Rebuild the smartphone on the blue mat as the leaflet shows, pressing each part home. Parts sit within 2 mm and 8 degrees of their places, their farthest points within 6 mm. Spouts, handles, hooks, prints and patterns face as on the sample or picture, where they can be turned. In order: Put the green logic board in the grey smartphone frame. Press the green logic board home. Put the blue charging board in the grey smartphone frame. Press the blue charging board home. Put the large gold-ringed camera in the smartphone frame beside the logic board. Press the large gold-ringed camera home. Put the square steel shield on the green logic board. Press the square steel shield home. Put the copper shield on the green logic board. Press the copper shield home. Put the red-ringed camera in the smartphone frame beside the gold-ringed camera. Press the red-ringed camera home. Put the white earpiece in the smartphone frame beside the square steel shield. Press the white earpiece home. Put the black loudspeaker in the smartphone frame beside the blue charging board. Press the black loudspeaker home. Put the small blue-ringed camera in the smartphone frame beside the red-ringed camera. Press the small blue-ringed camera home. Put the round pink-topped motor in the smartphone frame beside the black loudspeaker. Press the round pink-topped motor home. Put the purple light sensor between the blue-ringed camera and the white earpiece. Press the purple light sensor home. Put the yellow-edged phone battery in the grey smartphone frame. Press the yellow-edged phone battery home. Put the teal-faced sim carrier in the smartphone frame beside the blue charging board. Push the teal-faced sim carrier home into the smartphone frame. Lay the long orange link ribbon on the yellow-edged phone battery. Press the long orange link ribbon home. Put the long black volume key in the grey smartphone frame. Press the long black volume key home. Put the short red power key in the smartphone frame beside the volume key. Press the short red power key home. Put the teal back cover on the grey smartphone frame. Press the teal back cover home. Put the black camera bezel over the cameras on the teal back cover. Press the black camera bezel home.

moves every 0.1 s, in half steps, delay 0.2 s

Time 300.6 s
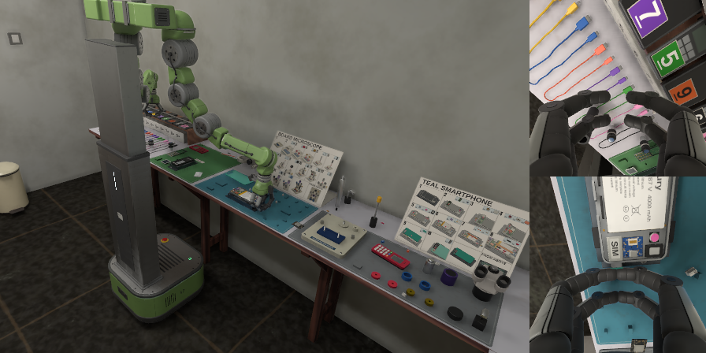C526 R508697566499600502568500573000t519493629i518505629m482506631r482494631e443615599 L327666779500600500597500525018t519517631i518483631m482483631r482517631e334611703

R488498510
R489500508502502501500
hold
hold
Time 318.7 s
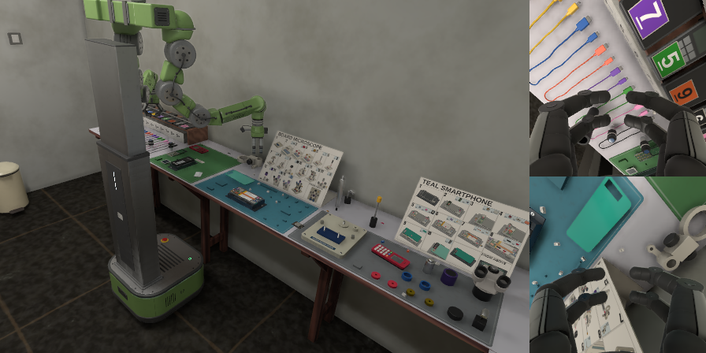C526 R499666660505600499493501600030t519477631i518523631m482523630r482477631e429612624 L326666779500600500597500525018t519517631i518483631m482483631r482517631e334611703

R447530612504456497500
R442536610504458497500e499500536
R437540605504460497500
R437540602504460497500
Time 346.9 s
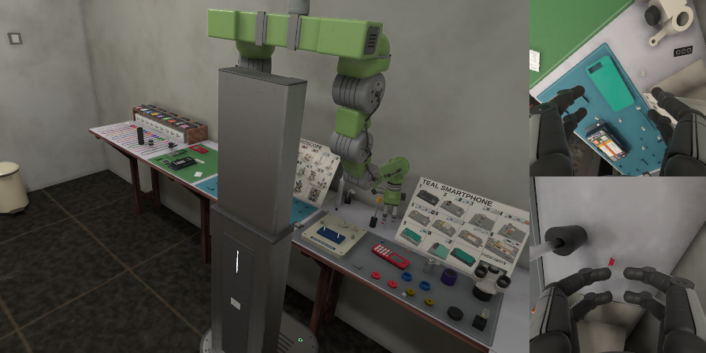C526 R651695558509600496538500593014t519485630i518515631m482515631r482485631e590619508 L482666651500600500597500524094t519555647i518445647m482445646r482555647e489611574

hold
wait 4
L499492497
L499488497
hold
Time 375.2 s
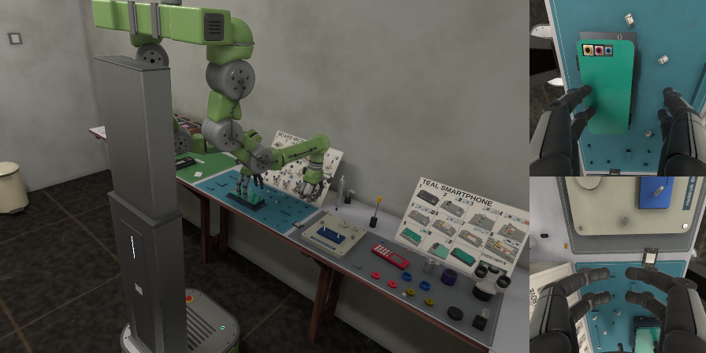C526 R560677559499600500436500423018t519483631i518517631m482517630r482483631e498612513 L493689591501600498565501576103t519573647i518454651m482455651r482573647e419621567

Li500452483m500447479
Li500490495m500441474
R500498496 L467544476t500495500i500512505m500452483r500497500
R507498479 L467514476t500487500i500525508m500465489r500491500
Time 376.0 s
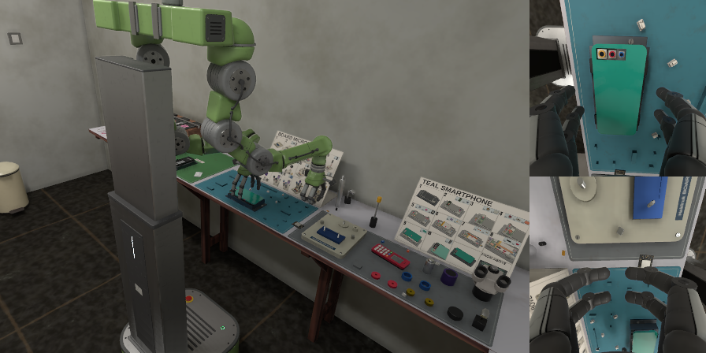C526 R562677553499600501436500423018t519483631i518517631m482517630r482483631e497613511 L489686588500600498565502576110t519560647i518434646m482432649r482564647e416622566

R536500377 L451488503502514501500t500495500i500512500r500488500
R541502377498500499500 L472498506t500495500i500511500r500490500
R540502378 Lt500496500i500505500r500495500
R533500391e512488477 Lt500496500i500504500r500497500
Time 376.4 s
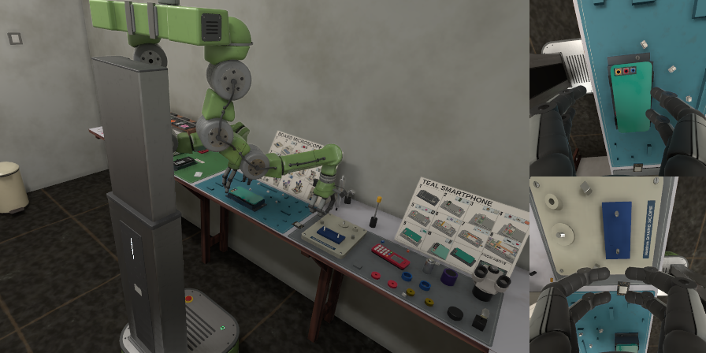C526 R569676528499600501436501423018t519483631i518517631m482517630r482483631e496613505 L479680588501600500574499567088t519553646i518449646m482426647r482551647e407622563

R525500409 Lt500496500
R515498433 L495500497t500505500i500503500m500504501r500497500
R507498456 Lt500500501i500511500m500512504r500489500
R504498480 Lt500501500i500500501m500505500r500499500
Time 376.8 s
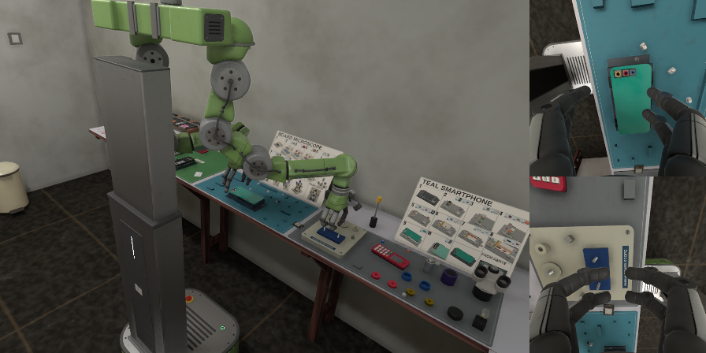C526 R576676508499600501436500423018t519483631i518517631m482517630r482483631e499611500 L479680589500600500574500567079t519548646i518454646m482426647r482547647e406622563

Lt500497500i500498500m500507499r500502500
Lm500506498
Lt500498500m500508499
Lt500498500m500510499
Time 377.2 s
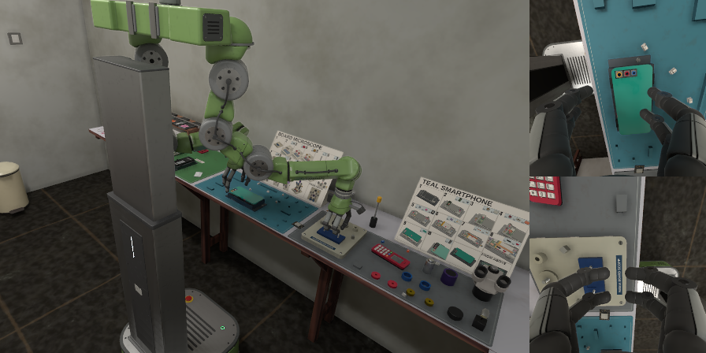C526 R577676504500600501436500423018t519483631i518517631m482517630r482483631e500611499 L478680588500600500574500567078t519549647i518456647m482435648r482544647e406622563

Lt500497500m500511500
Lm500511500
L496500500i500506500m500504501r500495500
Lt500492500i500514499m500510501r500486499
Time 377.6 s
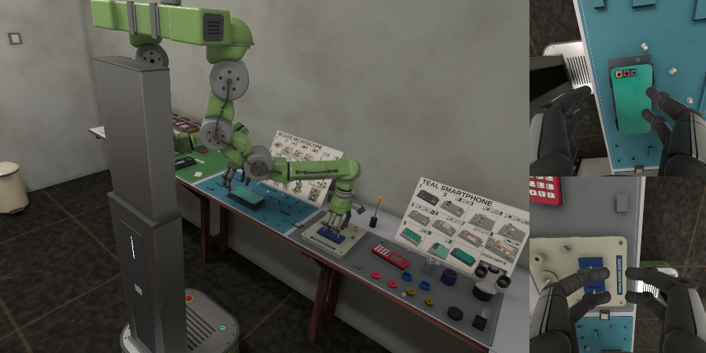C526 R577676504500600500436500423018t519483631i518517631m482517630r482483631e500611499 L478680588500600500574500567077t519547647i518454647m482447647r482546647e406622563

Lt499500500i500499500m500503500r500501500
Lt500498500i500502500m500506499r500497500
Lt500504500i500491500m500499499r500508500
Li500495500r500505500 B503500500
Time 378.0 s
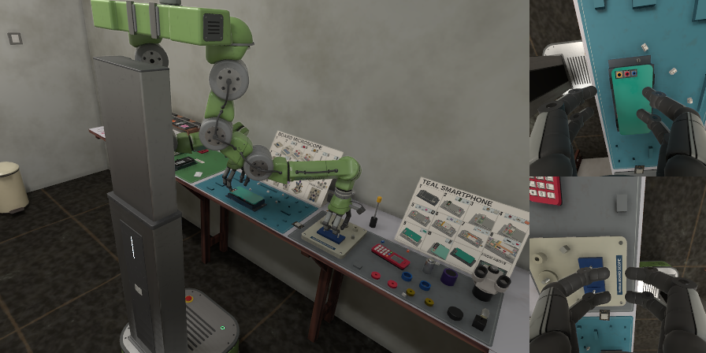C526 R577676504500600500436500423018t519483631i518517631m482517630r482483631e500611499 L478680588500600500574500567066t518543647i518461646m482455647r482540647e405622563

B511501500
B524501500
B536501500
B546502500
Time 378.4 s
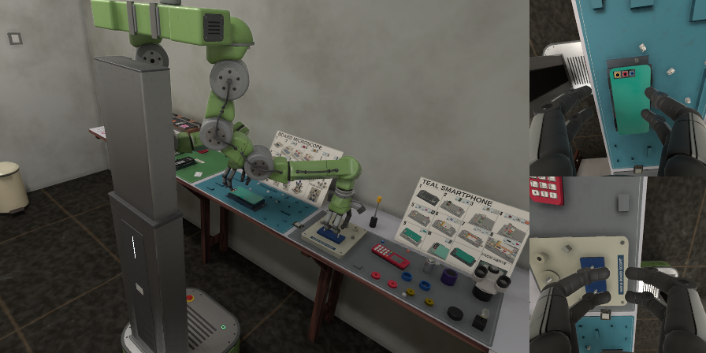C526 R578676505500600501436501423018t519483631i518517631m482517630r482483631e501611500 L479680590500600501574499567075t519546647i518455647m482454647r482545647e406622564

R506504510 B551502499
B553502499
B551502500
B545502500
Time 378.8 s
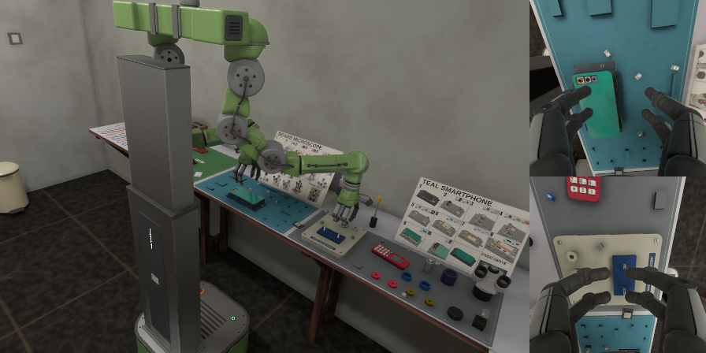C526 R590676521500600500436500423018t519483631i518517631m482517630r482483631e512611514 L492680606500600500574500567075t519546647i518454647m482454647r482546647e417622578

R492496494501500498500 B536502500
B525501500
B512501500
hold
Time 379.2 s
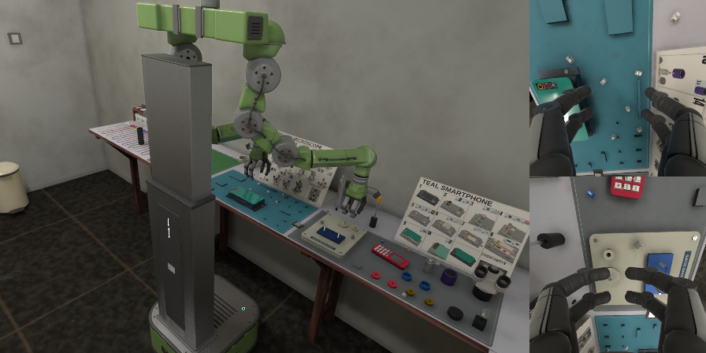C526 R601677535500600500436500423018t519483631i518517631m482517630r482483631e523611528 L502680620500600500574500567075t519546647i518454647m482454647r482546647e428622592

hold
hold
hold
hold
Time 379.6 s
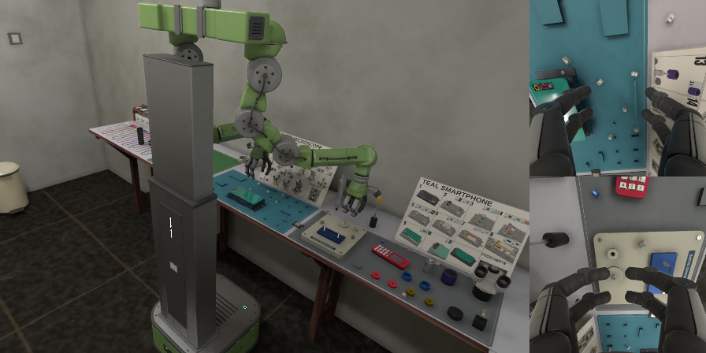C526 R601676535500600501436501423018t519483631i518517631m482517630r482483631e524611531 L503680620500600500574500567075t519546647i518454647m482454647r482546647e430622595

hold
hold
hold
hold
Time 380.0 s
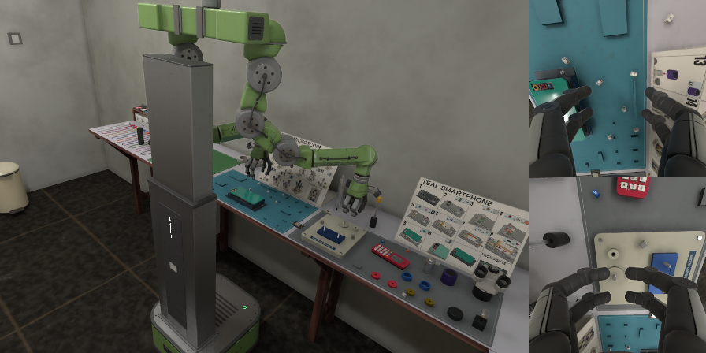C526 R602677536500600500436500423018t519483631i518517631m482517630r482483631e525611531 L503680621500600500574500567075t519546647i518454647m482454647r482546647e430622595

hold
L488488518
L477480540
L463474566
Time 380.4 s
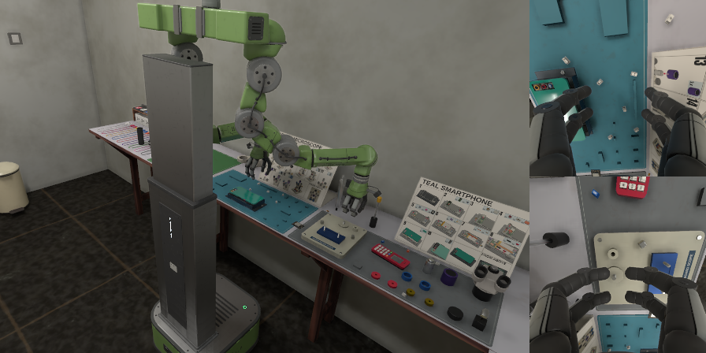C526 R601676535500600501436500423018t519483631i518517631m482517630r482483631e524611531 L503680621500600500574500567075t519546647i518454647m482454647r482546647e430622595

L451470587496500498500
L448466606487502495500
L450470612479504493500
L471484607475504491500
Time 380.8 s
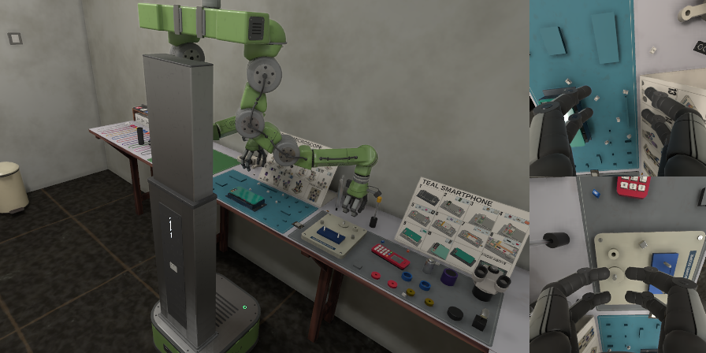C526 R602677536500600500436500423018t519483631i518517631m482517630r482483631e525611531 L495674635501600498574500567075t519546647i518454647m482454647r482546647e429620596

L497502600475504491500
L533524588473506490500
L557540576472506489500
L570548560476504490500
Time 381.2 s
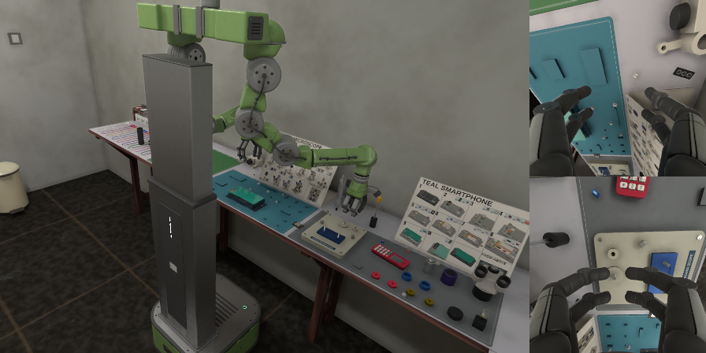C526 R601676536500600501436500423018t519483631i518517631m482517630r482483631e525611531 L492673656507598479577508564075t519546647i518454647m482454647r482546647e437617607

L568548543481502490500
L549546524488502493500
L527538512496500495500
L512528504499500497500
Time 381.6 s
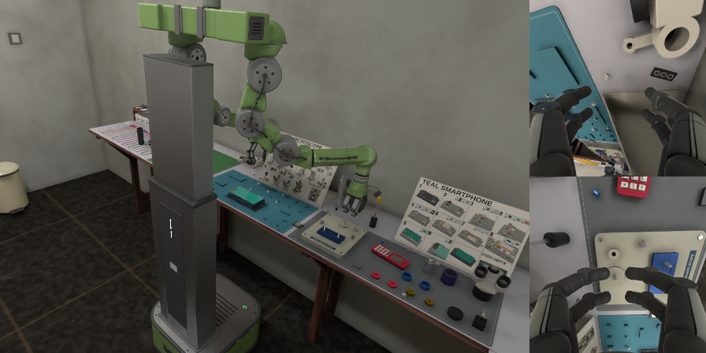C526 R602677536500600500436500423018t519483631i518517631m482517630r482483631e524611531 L505682667512592462579514559075t519546647i518454647m482454647r482546647e451611628

L503516499
L499508497
L498506499
hold
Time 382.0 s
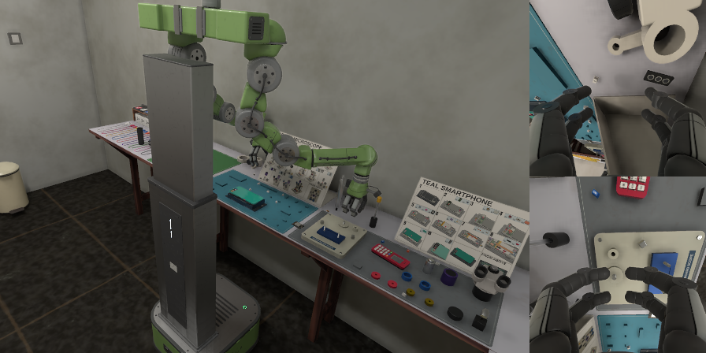C526 R602676536500600501436500423018t519483631i518517631m482517630r482483631e524611531 L508688668513591460580514559075t519546647i518454647m482454647r482546647e455608634

hold
L498500499
hold
hold
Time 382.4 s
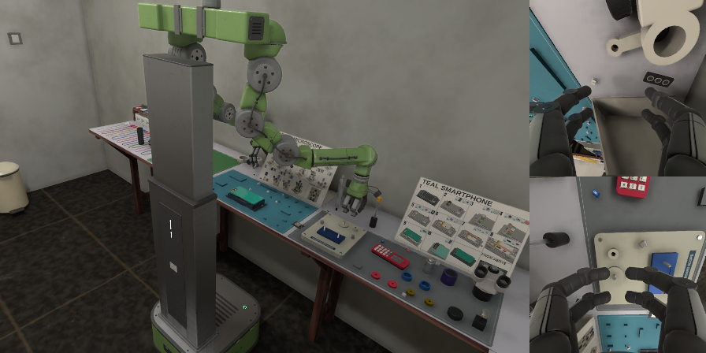C526 R602676536500600500436500423018t519483631i518517631m482517630r482483631e524611531 L508688669513591461580514559075t519546647i518454647m482454647r482546647e455608634

L498508499
L502518501
L502522501
L501516503
hold
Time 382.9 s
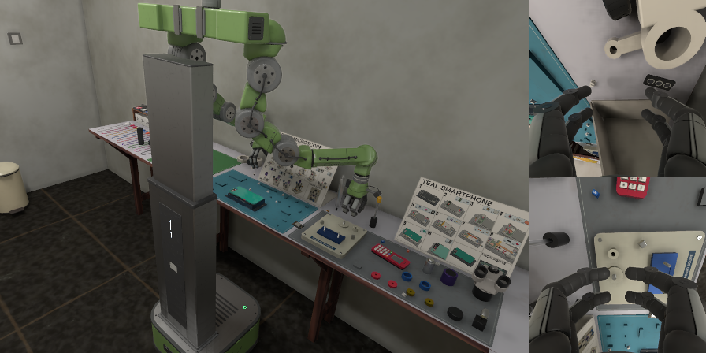C526 R602676536500600500436500423018t519483631i518517631m482517630r482483631e524611531 L508691669513591461580514559075t519546647i518454647m482454647r482546647e456608635

hold
hold
Le497514494
hold
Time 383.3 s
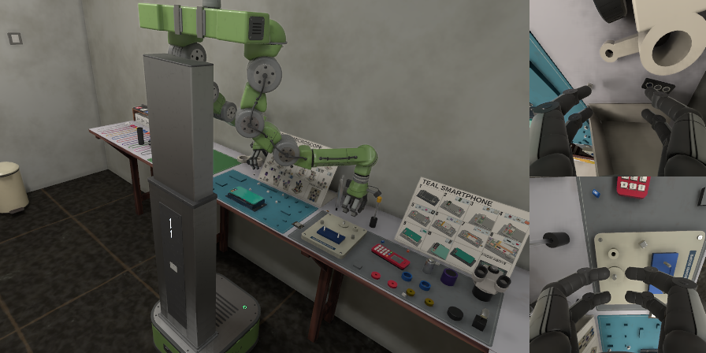C526 R602676536500600500436500423018t519483631i518517631m482517630r482483631e524611531 L509693669513591461580514559075t519546647i518454647m482454647r482546647e457607636

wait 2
L500498500
Le498514495
hold
Le497514494
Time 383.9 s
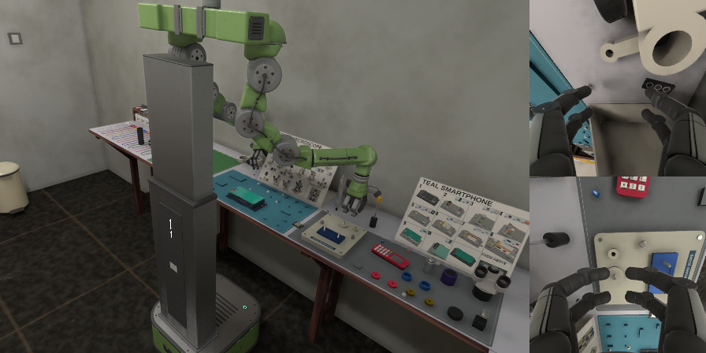C526 R602676536500600500436500423018t519483631i518517631m482517630r482483631e524611531 L509693669513591461580514559075t519546647i518454647m482454647r482546647e457608636

Le497514494
R498494499
hold
L500496496504496502500
L506498494510490507500
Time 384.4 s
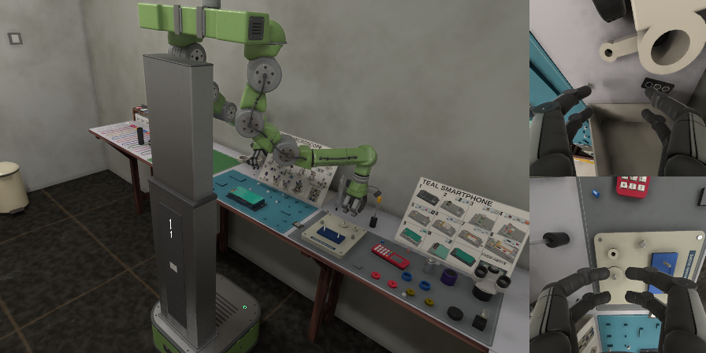C526 R602676536500600500436500423018t519483631i518517631m482517630r482483631e524611531 L509693669513591461580514559075t519546647i518454647m482454647r482546647e457608636

L506504492512486511500
L506508494510486510500
L500510496508490506500
R497498501
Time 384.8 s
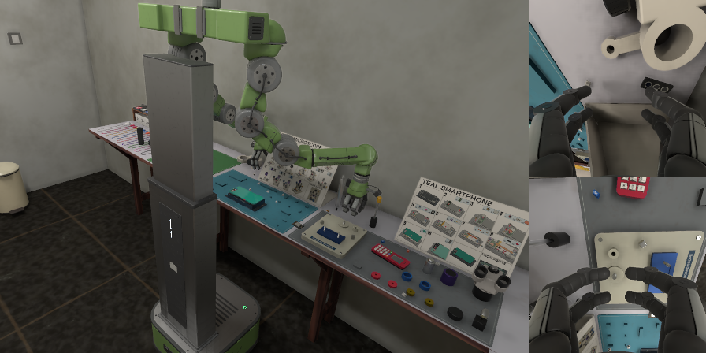C526 R602676536500600500436500423018t519483631i518517631m482517630r482483631e524611531 L510693669511593466576514564075t519546647i518454647m482454647r482546647e456610633

hold
L499498502500500500500
hold
L498498499
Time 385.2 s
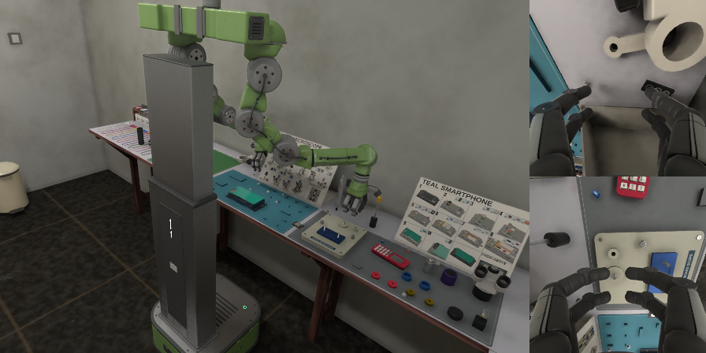C526 R602676536500600500436500423018t519483631i518517631m482517630r482483631e524611531 L510694668510595470572514568075t519546647i518454647m482454647r482546647e456611631

L493498496
L488496493
L481496490
L474498486
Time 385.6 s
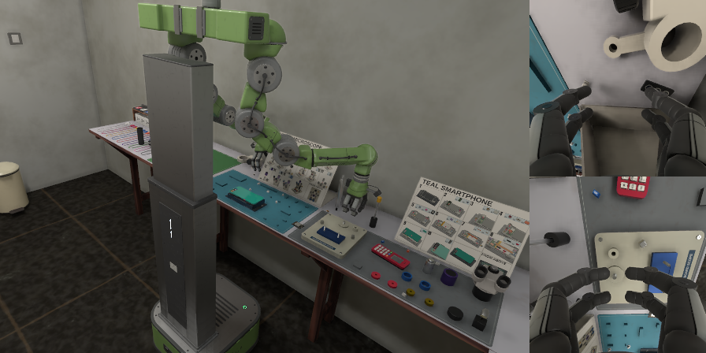C526 R602676536500600500436500423018t519483631i518517631m482517630r482483631e524611531 L510694668510595470572514568075t519546647i518454647m482454647r482546647e456611631

L466500482
L463500480
L461500479
L462498482
